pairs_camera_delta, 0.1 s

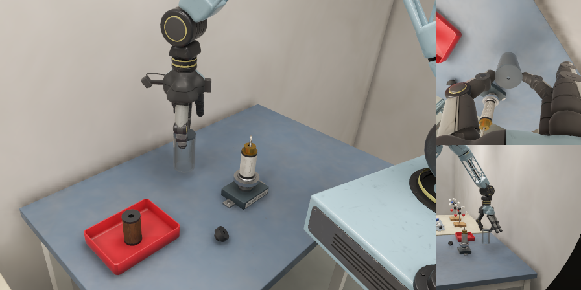R -87 -33 1011, -5 84 53, 6 -53 85, 50, tips 0 -38 175, 30 108 170, 0 36 177, -30 112 167. Camera 1453, 5 -85 -53

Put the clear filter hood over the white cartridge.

position x=+16 y=-36 z=-30 rotation rx=+0.0 ry=-8.5 rz=-5.4 grip=-15 thumb thumb_x=+0 thumb_y=+21 thumb_z=-6 index index_x=+0 index_y=+1 index_z=-1 middle middle_x=+0 middle_y=-33 middle_z=-11 ring ring_x=+0 ring_y=-8 ring_z=+5
